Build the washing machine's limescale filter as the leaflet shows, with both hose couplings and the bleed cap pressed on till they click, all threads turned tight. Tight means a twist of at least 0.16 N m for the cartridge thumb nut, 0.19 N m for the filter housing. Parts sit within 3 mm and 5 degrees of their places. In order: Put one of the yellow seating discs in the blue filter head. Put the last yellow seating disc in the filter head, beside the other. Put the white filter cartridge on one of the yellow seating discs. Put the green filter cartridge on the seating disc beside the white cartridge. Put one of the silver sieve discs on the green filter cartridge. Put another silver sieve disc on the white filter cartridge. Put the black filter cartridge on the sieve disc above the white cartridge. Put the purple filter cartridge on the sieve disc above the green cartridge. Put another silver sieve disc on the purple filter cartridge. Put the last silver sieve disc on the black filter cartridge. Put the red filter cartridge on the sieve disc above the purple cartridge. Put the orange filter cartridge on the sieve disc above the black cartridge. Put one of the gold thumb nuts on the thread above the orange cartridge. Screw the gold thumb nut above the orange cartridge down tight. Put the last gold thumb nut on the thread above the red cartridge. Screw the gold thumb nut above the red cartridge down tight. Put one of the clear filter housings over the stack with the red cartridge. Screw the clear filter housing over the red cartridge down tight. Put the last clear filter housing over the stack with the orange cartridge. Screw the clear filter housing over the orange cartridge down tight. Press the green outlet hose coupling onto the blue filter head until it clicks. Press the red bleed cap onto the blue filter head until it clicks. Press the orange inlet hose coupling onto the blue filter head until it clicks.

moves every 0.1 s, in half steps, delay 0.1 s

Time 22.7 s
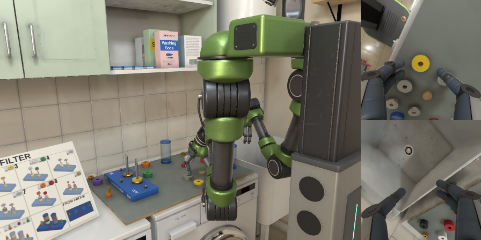C512 R593605613501597524493524403062t500460646i512539647m488539647e612611520 L521623527500600500411500545058t500538646i512463647m488463647e534614447

L501540496t500495500i500505500m500505500
L500528498t500495500i500505500m500505500
L500518498t500495500i500505500m500505500
Lt500495500i500506500m500506500
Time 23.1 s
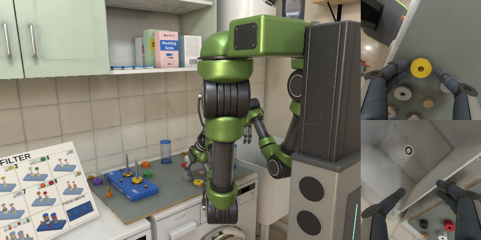C512 R593605613502597524493524403062t500460646i512539647m488539647e612611520 L521628527500600500411500545049t500533646i512467647m488468647e534614444

Lt500495500i500506500m500506500
Lt500495500i500506500m500506500
L498500498t500495500i500506500m500506500
Lt500499500i500501500m500506500
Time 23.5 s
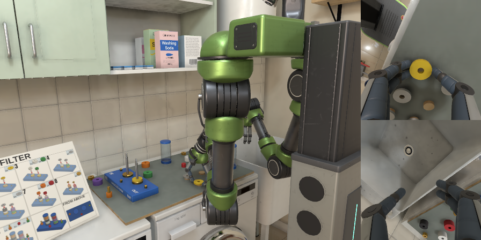C512 R593605613502597524493524403062t500460646i512539647m488539647e612611520 L521629527500600500411500545038t500528646i512473647m488474647e534614443

L498498498t500495499i500504499m500504499
L500494498t500487496i500510497m500509497
L496488497t500478492i500516495m500515495
L480470500t500477491i500518494m500516494
L456452504t500478492m500517494
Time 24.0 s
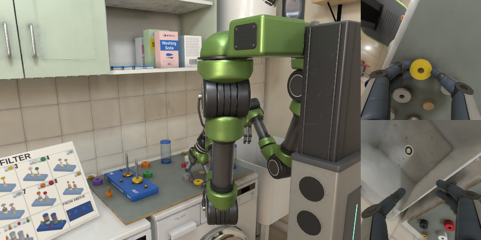C512 R593605613502597524493524403062t500460646i512539647m488539647e612611520 L521628527500600500411500545034t500526645i512474647m488476647e534614444

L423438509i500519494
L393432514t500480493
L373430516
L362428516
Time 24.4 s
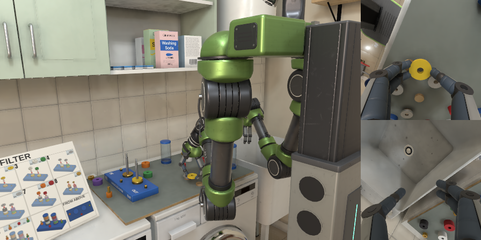C512 R593605613501597524493524403062t500460646i512539647m488539647e612611520 L510619529500600500411500545034t500526644i512474647m488476646e530612452

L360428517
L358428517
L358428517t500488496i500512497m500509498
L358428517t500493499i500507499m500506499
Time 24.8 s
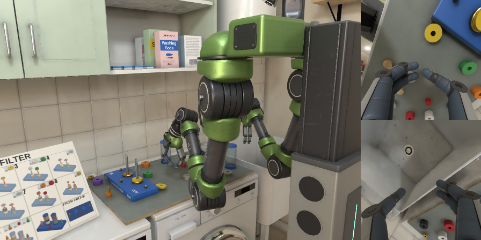C512 R593605613501597524493524403062t500460646i512539647m488539647e612611520 L488608533501600500411501545000t500507638i512491642m488491641e521608463

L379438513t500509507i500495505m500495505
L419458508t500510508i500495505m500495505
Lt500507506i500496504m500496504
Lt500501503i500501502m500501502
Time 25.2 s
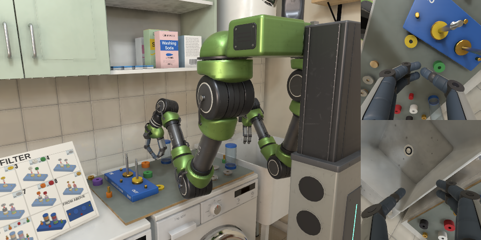C512 R593605613502597524493524403062t500460646i512539647m488539647e612611520 L471600535500600500411500545006t500512644i512489646m488489645e513602470

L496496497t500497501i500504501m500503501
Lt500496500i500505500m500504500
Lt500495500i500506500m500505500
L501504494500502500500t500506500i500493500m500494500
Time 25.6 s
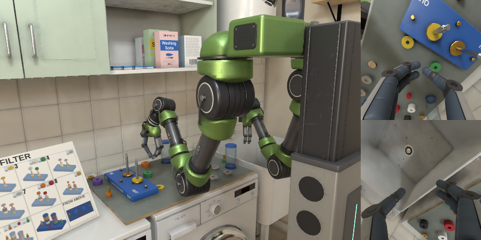C512 R593605613501597524493524403062t500460646i512539647m488539647e612611520 L470599535500600500411500545001t500510646i512492647m488492647e512602470

L507516485500508500500t500516500i500483500m500484500
L514532472500518500500t500524500i500475500m500476500
L521552453500530500500t500525500i500474500m500474500
L528568442500538500500
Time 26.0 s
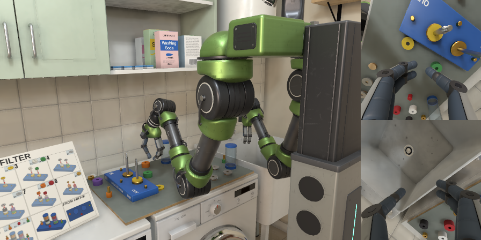C512 R593605613502597524493524403062t500460646i512539647m488539647e612611520 L471602533500600500413500550032t500526646i512476647m488477647e514605465

L531576435500542500500
L531574437500542500500
L525558448500534500500
L518542463500524500500
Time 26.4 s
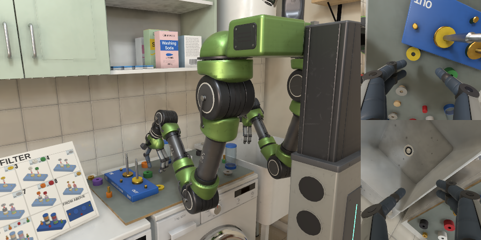C512 R593605613502597524493524403062t500460646i512539647m488539647e612611520 L475613524500600500426500567059t500539646i512463647m488463647e520612451

L511524478500514500500
hold
hold
hold
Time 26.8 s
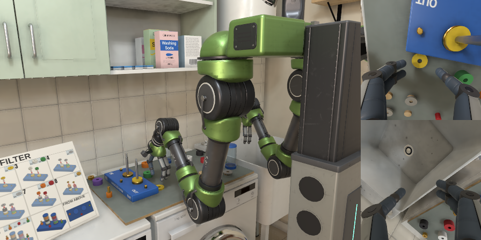C512 R593605613502597524493524403062t500460646i512539647m488539647e612611520 L477617521500600500432500573060t500539646i512462647m488462647e522613447

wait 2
Lt500503501i500497501m500497501
Lt500513502i500487502m500487502
Lt500524502i500475502m500479502
Lt500530500i500472500m500470500
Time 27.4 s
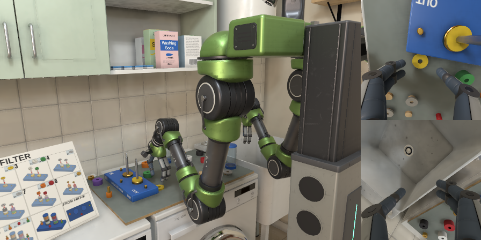C512 R593605613502597524493524403062t500460646i512539647m488539647e612611520 L477618520500600500432500573073t500546647i512456649m488456648e522613446

Lt500522499i500475498m500478499
Lt500515497i500485497m500483497
hold
hold
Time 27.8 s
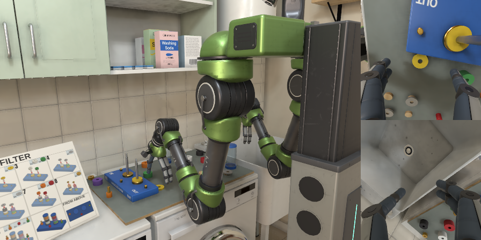C512 R593605613502597524493524403062t500460646i512539647m488539647e612611520 L477618521500600500432500573126t500573646i512428647m488429647e522613446

L500500498t500500499i500501500m500501500
L500502498t500490500i500510500m500510500
Lt500488500i500512500m500512500
Lt500488500i500511500m500511500
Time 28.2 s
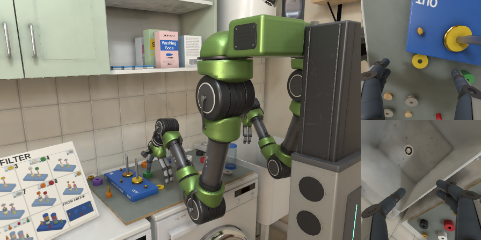C512 R593605613502597524493524403062t500460646i512539647m488539647e612611520 L477618521500600500432500573111t500565646i512437647m488437647e522613446

Lt500489499i500510499m500511499
L500500498t500489500i500511500m500511500
Lt500488500i500511500m500511500
Lt500488500i500512500m500512499
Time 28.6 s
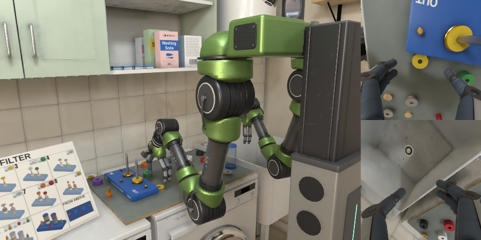C512 R593605613502597524493524403062t500460646i512539647m488539647e612611520 L477618521500600500432500573089t500554646i512447647m488448647e522613446

L500500498t500488496i500511497m500512496
Lt500488491i500511492m500512491
Lt500491490i500512487m500507494
L500500498t500495493i500505493m500504493
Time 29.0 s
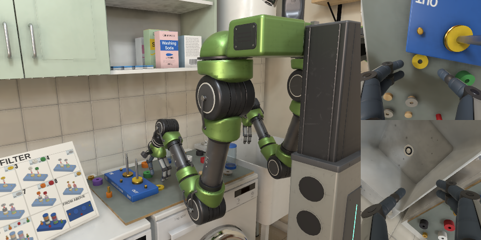C512 R593605613502597524493524403062t500460646i512539647m488539647e612611520 L477618521500600500432500573060t500539638i512462640m488462640e522613446

Lt500496493i500504493m500504493
Lt500496499i500501501m500503498
L500500498t500498497i500501497m500502496
Lt500495499i500504499m500503500
Lt500501500i500499500m500499500
